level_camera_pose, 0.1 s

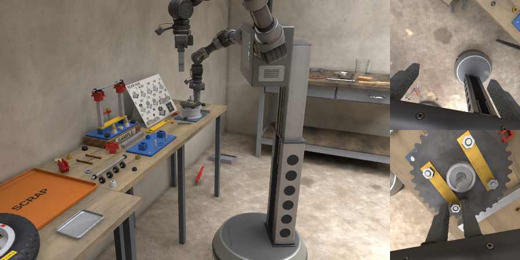R 12 660 2374, 0 100 0, -68 0 73, 20. L -52 245 1371, 0 100 0, -3 0 100, 110. Base. Camera 785, 0 35 94, 100 0 0
R503665844500600500432500573020 L487561593500600500497500600110 B500500500

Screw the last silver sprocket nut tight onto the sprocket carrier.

R503665844500600499404500529020
